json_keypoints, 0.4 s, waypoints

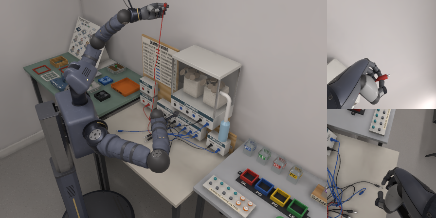R 414 -201 1030, 18 60 -78, 0 -79 -61, 9, tips 18 30 106, 18 64 108, 7 43 74, -10 40 66, -22 39 60. L 554 15 1678, 50 -85 17, -86 -50 0, 0, tips 18 -36 105, 19 -57 107, 6 -45 63, -10 -43 56, -22 -42 51. Base. Camera -143 -1209 2133, 39 69 -61, 88 -48 1
{"right": {"points": [393.0, -273.1, 1123.5, 414.2, -189.3, 1039.0, 414.2, -212.2, 1021.2], "thumb": [17.6, 29.8, 106.2], "index": [17.5, 64.2, 108.1], "middle": [6.7, 43.2, 73.6], "ring": [-10.2, 40.0, 66.0], "little": [-21.6, 38.6, 59.6]}, "left": {"points": [494.2, 117.1, 1657.6, 545.3, 10.0, 1678.2, 562.6, 20.1, 1678.2], "thumb": [18.2, -35.9, 104.8], "index": [18.6, -57.0, 107.1], "middle": [6.5, -44.6, 62.9], "ring": [-10.3, -43.0, 56.0], "little": [-22.1, -42.3, 50.9]}, "base": [0.0, 0.0, 0.000]}

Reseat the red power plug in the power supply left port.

{"right": {"points": [393.0, -273.1, 1123.7, 414.3, -189.2, 1039.3, 414.3, -212.3, 1021.4], "thumb": [17.4, 30.3, 106.3], "index": [17.2, 64.1, 108.1], "middle": [6.6, 43.3, 73.8], "ring": [-10.3, 39.9, 66.0], "little": [-21.1, 39.1, 59.2]}, "left": {"points": [494.3, 117.1, 1657.7, 545.3, 10.0, 1678.3, 562.6, 20.1, 1678.3], "thumb": [21.2, -59.9, 87.8], "index": [24.7, -32.5, 88.0], "middle": [6.5, -44.7, 62.8], "ring": [-10.4, -43.2, 56.0], "little": [-21.6, -41.9, 51.2]}}
